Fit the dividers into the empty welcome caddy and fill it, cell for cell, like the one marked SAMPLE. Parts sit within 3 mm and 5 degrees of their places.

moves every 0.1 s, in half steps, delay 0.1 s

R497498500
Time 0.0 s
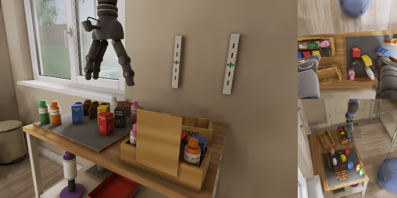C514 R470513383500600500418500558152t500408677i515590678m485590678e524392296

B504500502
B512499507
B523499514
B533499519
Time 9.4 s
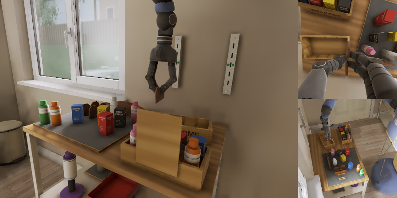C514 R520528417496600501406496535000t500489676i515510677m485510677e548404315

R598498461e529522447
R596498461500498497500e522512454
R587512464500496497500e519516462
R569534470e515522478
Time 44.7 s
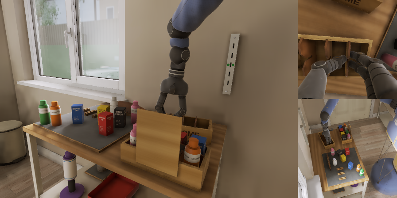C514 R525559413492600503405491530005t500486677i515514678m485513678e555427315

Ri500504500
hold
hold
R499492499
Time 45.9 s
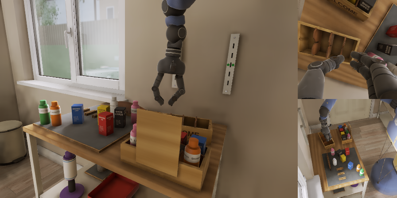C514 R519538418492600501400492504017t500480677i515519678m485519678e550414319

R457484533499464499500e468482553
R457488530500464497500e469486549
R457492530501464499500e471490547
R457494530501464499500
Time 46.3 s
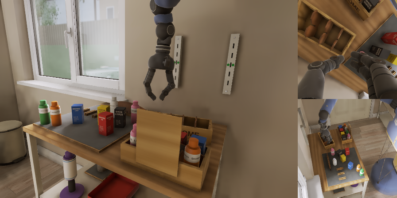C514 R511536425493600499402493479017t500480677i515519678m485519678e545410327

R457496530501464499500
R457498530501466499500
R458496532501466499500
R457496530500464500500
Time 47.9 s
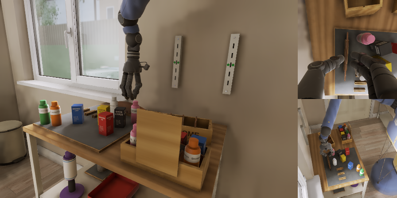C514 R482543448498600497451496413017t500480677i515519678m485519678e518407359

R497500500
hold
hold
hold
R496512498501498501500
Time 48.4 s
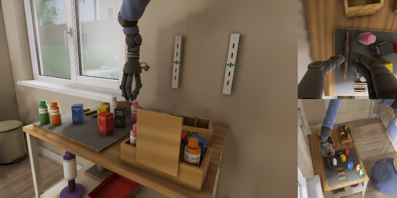C514 R482543448498600497451496413017t500480677i515519678m485519678e518407360

R496528498
R499532499
R497526500
R497516500501500499500
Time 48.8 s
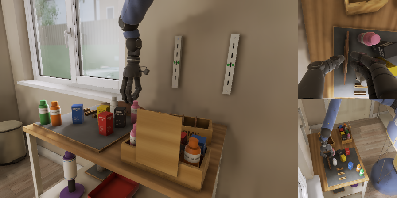C514 R482549448498600497452496413017t500480677i515519678m485519678e519411361

R496510498
R497506497
R499504499
hold
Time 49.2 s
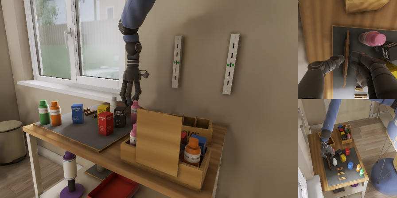C514 R481552448498600498452497413017t500480677i515519678m485519678e519413361

R497500500
hold
hold
Rt500504500i500497500m500495500
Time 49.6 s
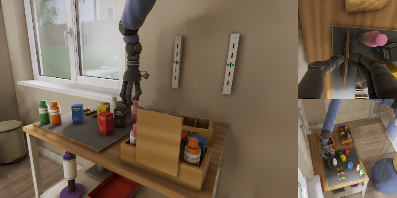C514 R481552448498600498452497413017t500480677i515519678m485519678e519413361

Rt500505500i500496500
Rt500505500i500496500m500495500
Rt500505500i500496500m500494500
Rt500505500i500496500m500494500
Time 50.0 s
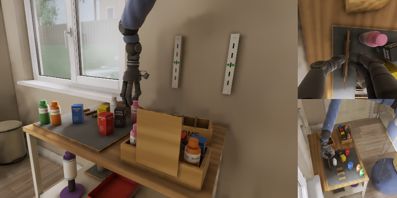C514 R481552448498600498452497413005t500486677i515514678m485513678e519413361

Rt500505500i500496500m500494500
Rt500500499i500496500m500499499
Rt500505498i500498499m500495498
Rt500515493i500491496m500488495
Rt500523489i500485493m500482492
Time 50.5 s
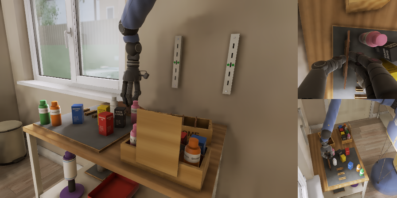C514 R481552448498600498452497413002t500486677i515511678m485511679e519413361

R499492499t500525487i500483492m500479490
R499474499i500483492
R497452500
R497426500e493458490
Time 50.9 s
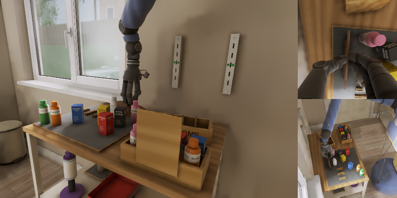C514 R482549448498600498452497413000t500489676i515511677m485510678e519410360

R500410497500498500500
R513406490
R532414478497496500500
R553436463499494501500
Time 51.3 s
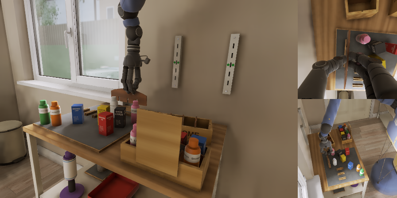C514 R484530446498600498453498412000t500489676i515511677m485510678e521398353

R570460452500494500500e547490442
R582480447499494499500e558512439
R583488445497492500500
R582494444497492500500
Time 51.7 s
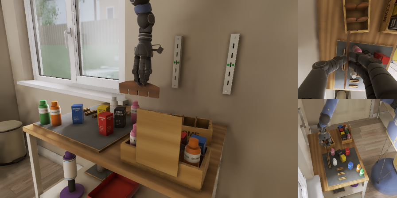C514 R498523437498600498457497410000t500489676i515511677m485510678e529397342

R580494445499494499500
R582496444499494499500e535498441
R582496444499492499500e542516440
R583496442499492499500e548532437
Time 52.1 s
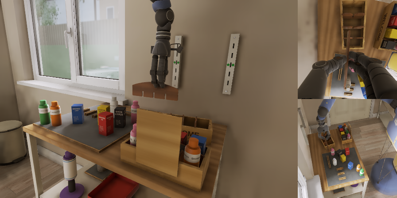C514 R516523425498600497462497408000t500489676i515511677m485510678e539396328

R585500444500494500500e541524439
R580506445500494500500
R573512449499494499500
R553530463
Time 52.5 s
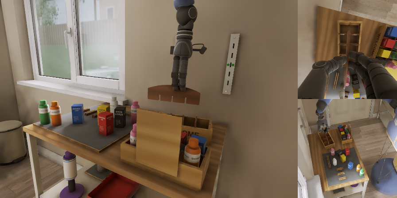C514 R537524411498600497467497406000t500489676i515511677m485510678e549401310

R530544477499498499500
R512542489
R503532497e511534503
R499522499e513538502
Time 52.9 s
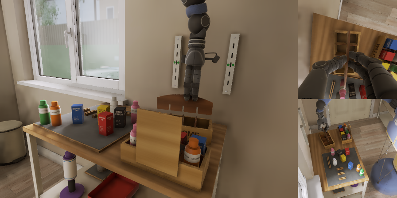C514 R544533407498600496469496405000t500489676i515511677m485510678e552407309

R497516497e511534500
R496510498
R497506500
R497502500
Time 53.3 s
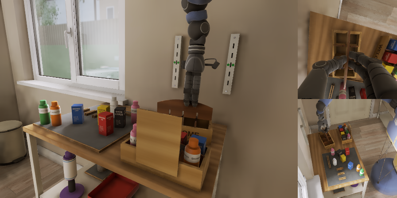C514 R544537406499600496469496405000t500489676i515511677m485510678e553411309

R497500500
R497500500
hold
hold
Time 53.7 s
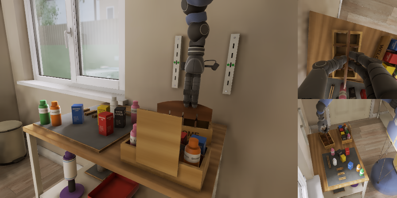C514 R544538407499600496469496405000t500489676i515511677m485510678e553412309

hold
hold
R497498500
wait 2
R497496497
hold
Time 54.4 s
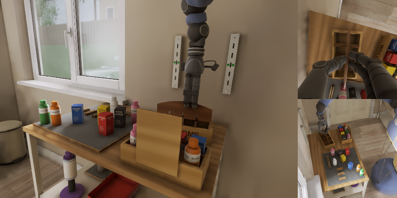C514 R544538407499600496469496405000t500489676i515511677m485510678e553412309

hold
R497496500
R499498501499498501500
R498500504497496503500
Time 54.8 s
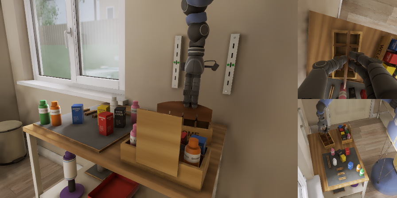C514 R544538407498600496469495405000t500489676i515511677m485510678e553412309

R498502504497496503500
R497502500
R497500497
R497498497
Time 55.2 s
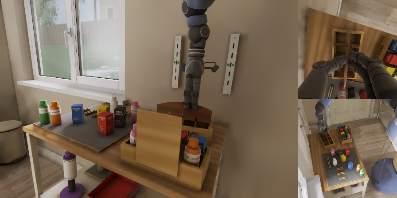C514 R544539407497600494471494405000t500489676i515511677m485510678e553412311

R497498500
hold
hold
Rt500523488i500482491
hold
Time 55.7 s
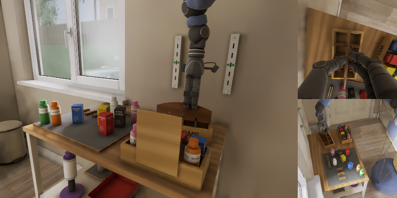C514 R544540407497600494471494405000t500489676i515511677m485510678e553413311

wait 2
R497498500
hold
R497498500
R499500499
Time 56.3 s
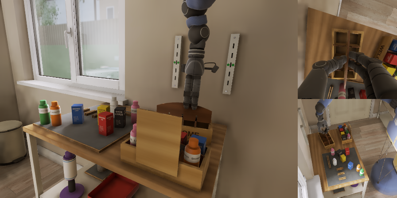C514 R544540407497600494471494405000t500489676i515511677m485510678e553413311

R499502499
R497502500
R496500498
R496500498
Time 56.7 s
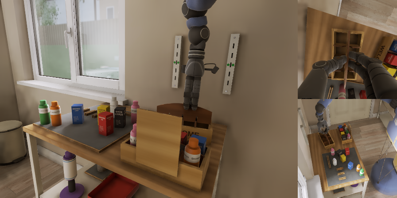C514 R544541407497600494471494405000t500489676i515511677m485510678e553413311

R497500500
hold
R499498499
hold
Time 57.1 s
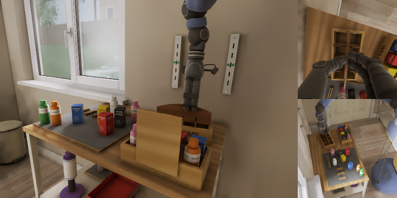C514 R544541408497600494471494405000t500489676i515511677m485510678e553414312

hold
hold
R496504498
R496510498501502501500
R499516499
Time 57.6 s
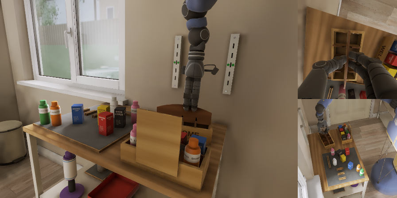C514 R544542407497600495471494405000t500489676i515511677m485510678e553415311

R499520499
R497520500
R497520500
R496520498
